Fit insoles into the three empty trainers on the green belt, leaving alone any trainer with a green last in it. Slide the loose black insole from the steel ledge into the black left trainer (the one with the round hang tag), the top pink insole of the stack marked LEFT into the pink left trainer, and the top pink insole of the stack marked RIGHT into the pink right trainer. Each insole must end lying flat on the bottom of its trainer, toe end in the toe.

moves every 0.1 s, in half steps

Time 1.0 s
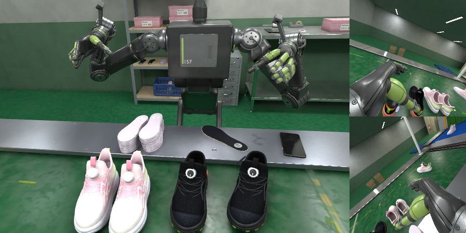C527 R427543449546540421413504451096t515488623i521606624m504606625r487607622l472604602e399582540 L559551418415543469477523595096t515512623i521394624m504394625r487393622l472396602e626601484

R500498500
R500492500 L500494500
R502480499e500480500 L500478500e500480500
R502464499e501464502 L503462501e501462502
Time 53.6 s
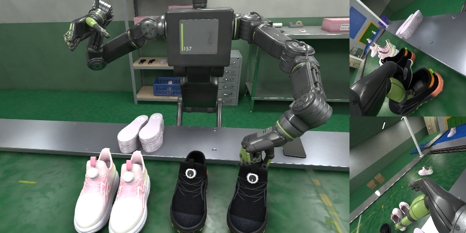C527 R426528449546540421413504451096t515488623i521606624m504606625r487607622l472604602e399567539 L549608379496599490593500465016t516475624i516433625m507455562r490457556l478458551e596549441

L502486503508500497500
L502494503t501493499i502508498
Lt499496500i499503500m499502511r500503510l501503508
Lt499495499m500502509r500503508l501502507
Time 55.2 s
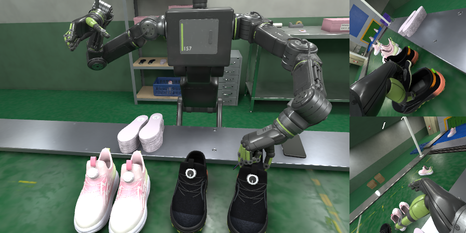C527 R426528448546540421413504451096t515488623i521606624m504606625r487607622l472604602e399567539 L548607377495599485595500469024t516480625i515426626m507456568r490459561l478460555e598547442

L503488512501498502500t501498500i500501500
L504486510t501500500i501500500
L504488510i500501500
Lt500512500i501488499m500500502r500500502l501500502
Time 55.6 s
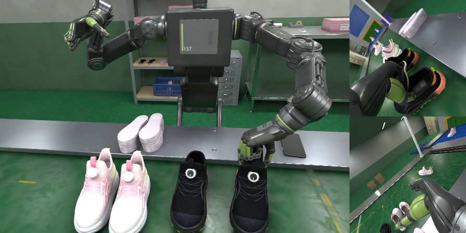C527 R426528449546540421413504451096t515488623i521606624m504606625r487607622l472604602e399567539 L548605379495599486595500469027t516482625i515424626m506456569r491459561l478461555e602546442

Lt499518499i500483498m500500503
Lt498518499i500482498m500500504r500501503l501501502
Lt498508499i499495499r499500502l500500502
L501498502t499499500i499502500m500500502r499500502l500500502
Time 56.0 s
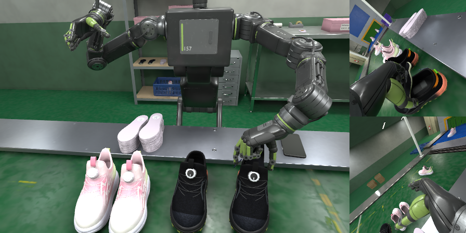C527 R426528449546540421413504451096t515488623i521606624m504606625r487607622l472604602e399567539 L548605379495599486595501469052t515499624i515408625m506456573r490460564l479461558e602546443

Lt500496500r500500502
Ll500500501
Lm500500501
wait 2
L505486508505498497500t500499500i501502500
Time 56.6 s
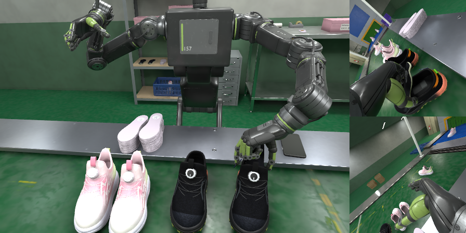C527 R426528449546540421413504451096t515488623i521606624m504606625r487607622l472604602e399567539 L548605379495599486595500469047t515495624i515411625m506456574r490460566l479461559e602546443

L507474515511498495500
L509470518514498496500
L507472519515498498500
L507470519514498496500
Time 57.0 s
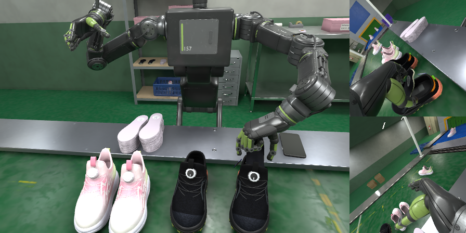C527 R426528449546540421413504451096t515488623i521606624m504606625r487607622l472604602e399567539 L550599383498600496596501471045t515495624i515413625m506456574r490460566l479461559e602543442

L508470516514500496500
L506482510510500496500
hold
hold
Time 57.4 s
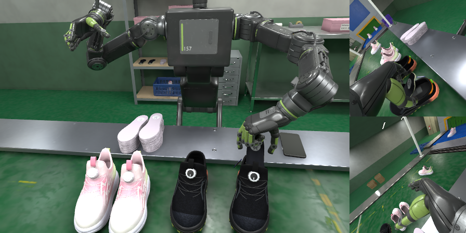C527 R426528449546540421413504451096t515488623i521606624m504606625r487607622l472604602e399567539 L550596385501600502596500471045t515495624i515413625m506456574r490460566l479461559e601541442

Lt500493500i500508500
Lt500487500i500514500
Lt500488500i500513500
Lt500490500i500512500
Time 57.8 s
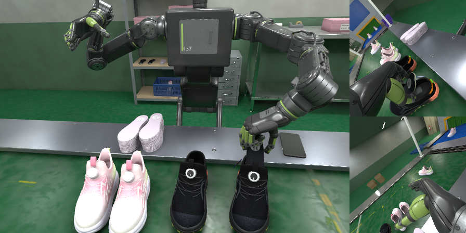C527 R426528449546540421413504451096t515488623i521606624m504606625r487607622l472604602e399567539 L551596385501600502596500471029t515484624i515425625m506456574r490460566l479461559e601541442

Lt500491500i500504500
Lt500492500i500503500
Lt500502500
Lt500499499i500506499m500500498r500500498l500500499
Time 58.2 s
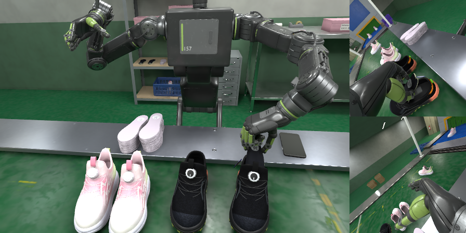C527 R426528449546540421413504451096t515488623i521606624m504606625r487607622l472604602e399567539 L551596385501600502596500471020t515478624i516430625m507456574r490460566l479461559e601541442

Lt500497500i499503500m499500500r499500500l500500501
Lt500496500i500501500l501500500
Lt500494500i500502500m500500498r500500498l500499498
Lt501495499i501504499m500500497l501500497
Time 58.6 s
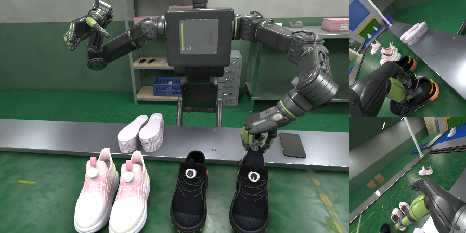C527 R426528449546540421413504451096t515488623i521606624m504606625r487607622l472604602e399567539 L551596385501600502596500471014t515473624i515433625m506456573r490460564l479460558e601541442

Lr500500497
Lt500499500i499500500m500500502r500500502l500501502
Lt500497500i500503500m500500501r500500501l500500501
L502498503m500500498r500499498l500499499
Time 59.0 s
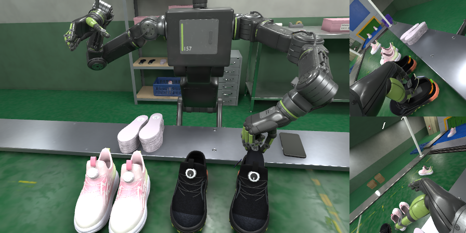C527 R426528449546540421413504451096t515488623i521606624m504606625r487607622l472604602e399567539 L551596385501600502596500471012t515472624i515434625m506456572r490460564l479461558e601541442

L502496503t500496499i501504499r500500497l501500497
Li500504499m500500497r500500497l500500498
Lt500497500i500502500m500500498r500499498l500499498
Lt500498500r500499499l500499499
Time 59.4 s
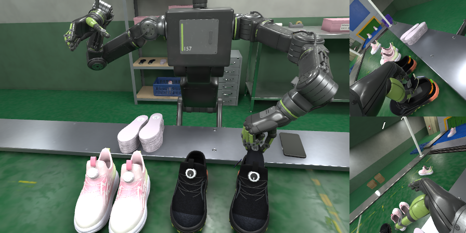C527 R426528449546540421413504451096t515488623i521606624m504606625r487607622l472604602e399567539 L551596385501600502596500471012t515472624i515434625m506456569r490459561l479460555e602541442

hold
L500502500t500499500i500501500m500500501r500500501l500501501
L500506496497500502500m500500502r500500502l500501502
L499510491m500500503
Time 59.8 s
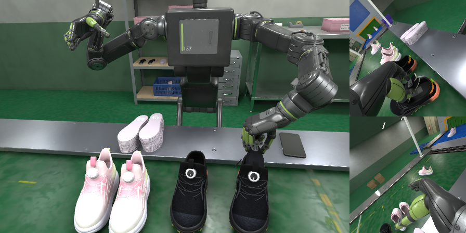C527 R426528449546540421413504451096t515488623i521606624m504606625r487607622l472604602e399567539 L550597384500600501596500471013t516472625i515434625m506456570r490459562l478461556e601542442

L497512488496500500500r500500502l501500502
L497514488494500502500t499500500i500500499m500500502
L498514489494500502500r500501502
L498516489494500502500m500500501l500500501
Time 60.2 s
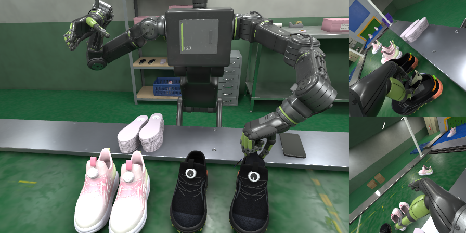C527 R426528449546540421413504451096t515488623i521606624m504606625r487607622l472604602e399567539 L549599382499600497596500471012t516472625i516434625m506456572r490459564l479461558e599543441

L499518487492500503500i500500501m500500501
L500516488t499498499i500502500
Lt499496499i500504500m500500499r500499499l500500499
Lt499497499i500503499m500500498r500499498l500500498
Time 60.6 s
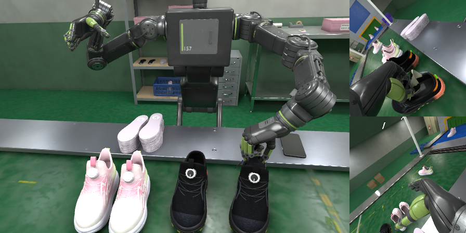C527 R426528449546540421413504451096t515488623i521606624m504606625r487607622l472604602e399567539 L549602379498600494596500471012t517472624i516434625m506457572r490459564l479461558e597545441

Lt499499500i500502500
Li500501500
L503504501498500501500t499496499i500504499
L502508499494500502500t499493499i500506499m500500498r499500498l500499499
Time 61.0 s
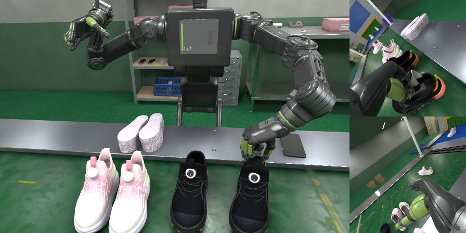C527 R426528449546540421413504451096t515488623i521606624m504606625r487607622l472604602e399567539 L549602379497600493596501471011t517471624i516434625m506457571r490459563l478461556e597545441

L503510498492502503500m500500497r499500497l501499498
L504510500492502503500m500500497
L506512498494502502500t499497499m500500497r500499497l500499498
L507512496493502500500t499496499i500505499m500499498
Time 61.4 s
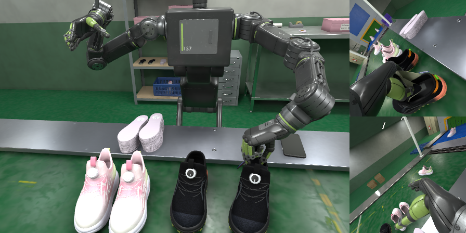C527 R426528449546540421413504451096t515488623i521606624m504606625r487607622l472604602e399567539 L549604379496599488595501469004t517466623i516438625m507456567r490459559l478459554e600546442

L505510497491502501500e510498501
L504510500492502503500
L503508501493502504500t499497499i501504499l501500499
L502510499494500502500m500500499
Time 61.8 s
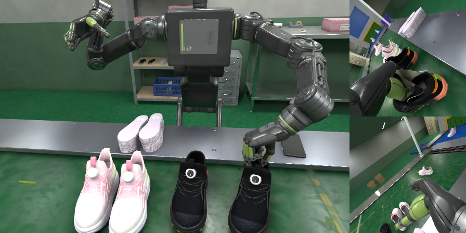C527 R427528449546540421413504451096t515488623i521606624m504606625r487607622l472604602e399567539 L549606378494598483595501468003t517465623i516440624m507456566r490458558l478459553e602547443

L502512499494500502500t498498500i500502500
L499514498494500502500t498499500m500500501
L499514498494500502500i499500500r500500501l500501501
L499514498492500503500t498500500i500499500m500500502
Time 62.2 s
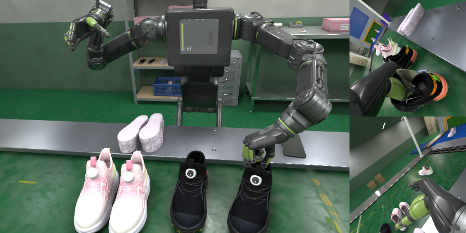C527 R427528449546540421413504451096t515488623i521606624m504606625r487607622l472604602e399567539 L549609378493597478595500468003t517466624i516441624m507456566r490458559l478459553e604548444

L499514498492500503500t498501500i500497501m500500502r500501502l500501502
L499514498495500503500m500501503r500501503l501501502
L499514498497502502500t497502500m500501503r500501503l501500503
L499514498497502499500i499496501m500500503r500500503
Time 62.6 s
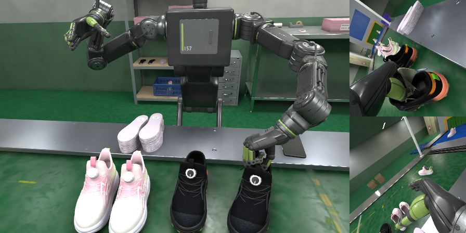C527 R427528449546540421413504451096t515488623i521606624m504606625r487607622l472604602e399567539 L549610377491596474595501468003t518467624i516442624m507457569r490459562l479460556e606550445

Li499495501m500500503l500500502
Lr500500502
L499504503500500500500l500501501
Lt497500500
